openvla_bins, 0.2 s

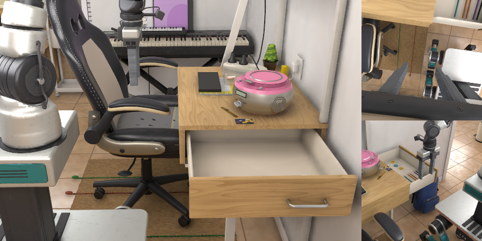R -145 -137 1279, 0 91 42, 1 42 -91, 71. Camera 701, -1 -91 -42

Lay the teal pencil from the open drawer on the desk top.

159 147 119 128 127 128 109
